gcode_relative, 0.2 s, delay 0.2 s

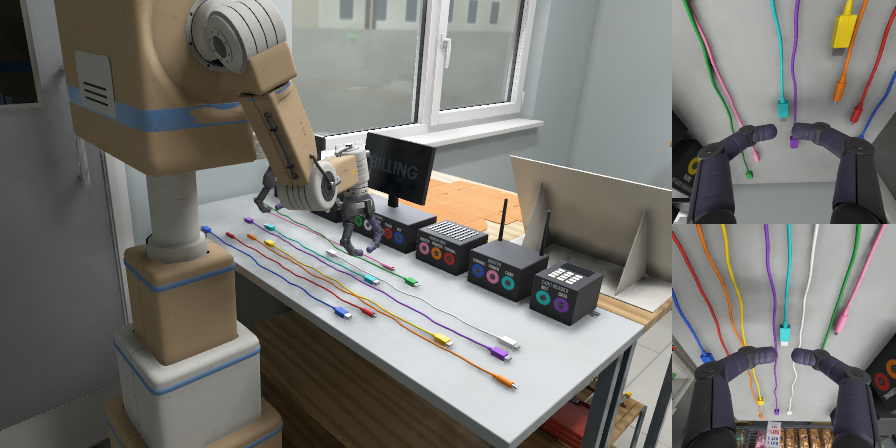R 381 -193 865, 0 -27 -96, 100 -1 1, 14, tips 0 -16 130, 0 15 130. L 381 198 863, 0 26 -96, -100 0 0, 14, tips 0 16 130, 0 -15 130. Base. Camera -408 -992 1373, 61 70 -36, 76 -65 2

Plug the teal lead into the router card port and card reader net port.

T1 G91 G1 X0.5 Y0.4 Z-1.8 A0.0 B0.0 C0.0 S14.6
T2 G91 G1 X0.2 Y0.4 Z-1.0 A0.0 B0.0 C0.0 S14.8
